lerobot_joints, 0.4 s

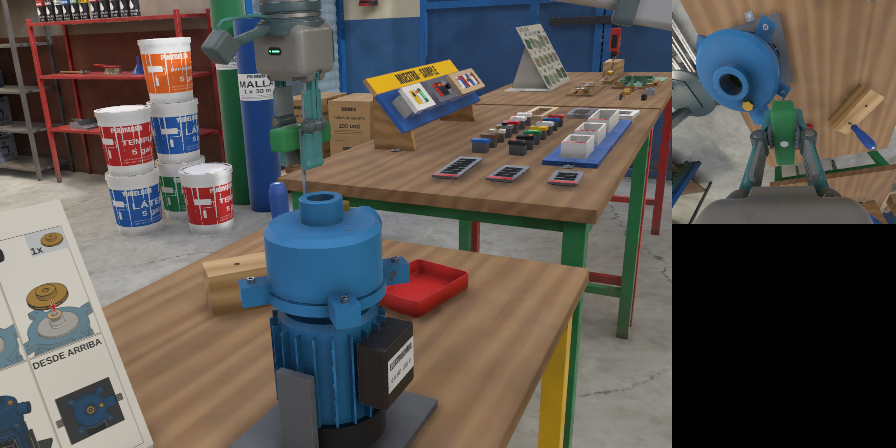R joints -8 102 195 195 -1 -101 109, 876 115 311, 1 -2 -100, 98 -20 2, 20. Torso joints 613. Base. Camera 490 680 451, 50 -81 -31, -86 -51 -5
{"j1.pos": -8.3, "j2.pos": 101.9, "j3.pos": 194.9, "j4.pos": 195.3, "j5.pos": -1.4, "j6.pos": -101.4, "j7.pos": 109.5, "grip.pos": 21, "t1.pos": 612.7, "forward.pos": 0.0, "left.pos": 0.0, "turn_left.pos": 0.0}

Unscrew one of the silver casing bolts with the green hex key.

{"j1.pos": -8.2, "j2.pos": 101.6, "j3.pos": 198.0, "j4.pos": 198.4, "j5.pos": -1.2, "j6.pos": -102.5, "j7.pos": 164.5, "grip.pos": 11, "t1.pos": 612.7, "forward.pos": 0.0, "left.pos": 0.1, "turn_left.pos": 0.0}
